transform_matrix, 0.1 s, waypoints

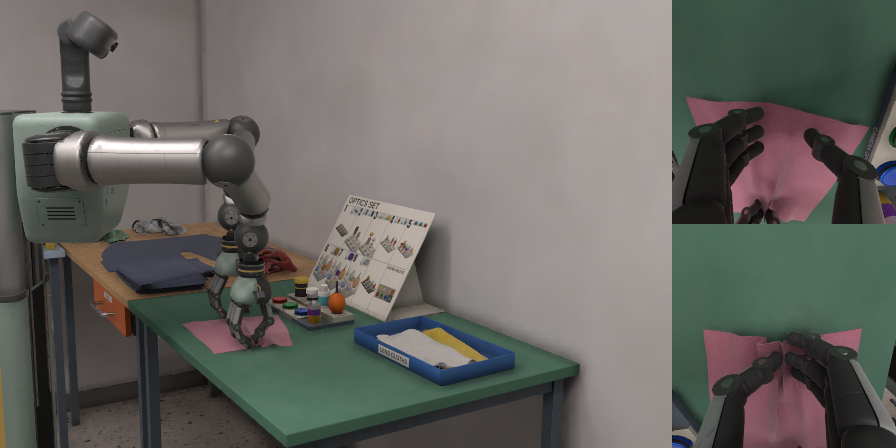R 433 -60 18, -2 0 -100, -93 -37 2, 0, tips 0 -10 144, 23 13 147, 0 8 144, -23 15 147. L 378 130 35, -1 0 -100, 92 39 -1, 46, tips 0 32 145, 23 -31 147, 0 -31 147, -23 -31 147. Base. Camera 546 -1745 566, 5 98 -17, 100 -5 0
right matrix: 0.365 -0.931 -0.019 0.433 -0.931 -0.365 -0.002 -0.060 -0.005 0.019 -1.000 0.018; gripper: 0.000; thumb: 0.000 -0.010 0.144; index: 0.023 0.013 0.147; middle: 0.000 0.008 0.144; ring: -0.023 0.015 0.147
left matrix: -0.385 0.923 -0.011 0.378 0.923 0.385 -0.002 0.130 0.002 -0.011 -1.000 0.035; gripper: 0.046; thumb: 0.000 0.032 0.145; index: 0.023 -0.031 0.147; middle: 0.000 -0.031 0.147; ring: -0.023 -0.031 0.147
base: 0.000 0.000 0.000

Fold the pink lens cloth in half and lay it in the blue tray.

right matrix: 0.364 -0.931 -0.018 0.433 -0.932 -0.364 -0.007 -0.060 0.000 0.019 -1.000 0.016; thumb: 0.000 -0.005 0.142; index: 0.023 0.012 0.147; middle: 0.000 -0.003 0.139; ring: -0.023 0.012 0.147
left matrix: -0.385 0.923 -0.011 0.378 0.923 0.385 -0.003 0.130 0.002 -0.011 -1.000 0.035; gripper: 0.047; index: 0.023 -0.032 0.146; ring: -0.023 -0.030 0.147
